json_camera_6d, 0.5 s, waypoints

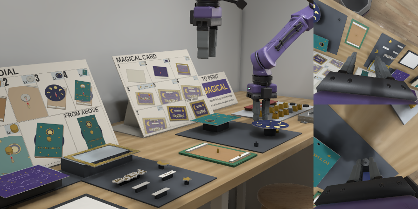R 373 47 1661, -1 98 19, 97 -4 24, 23. L 136 -138 1245, 0 98 19, -42 17 -89, 54. Camera 411, 0 -98 -20
{"right": {"position": [0.373, 0.047, 1.661], "rotation": [-0.248, -0.190, 0.950, 0.969, -0.042, 0.244], "gripper": 0.023}, "left": {"position": [0.136, -0.138, 1.245], "rotation": [0.908, 0.084, -0.410, -0.418, 0.175, -0.891], "gripper": 0.054}}

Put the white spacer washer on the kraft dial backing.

{"right": {"position": [0.315, 0.030, 1.561], "rotation": [-0.406, -0.184, 0.895, 0.914, -0.075, 0.399], "gripper": 0.013}, "left": {"position": [0.154, -0.068, 1.234], "rotation": [0.935, 0.074, -0.347, -0.354, 0.179, -0.918], "gripper": 0.034}}
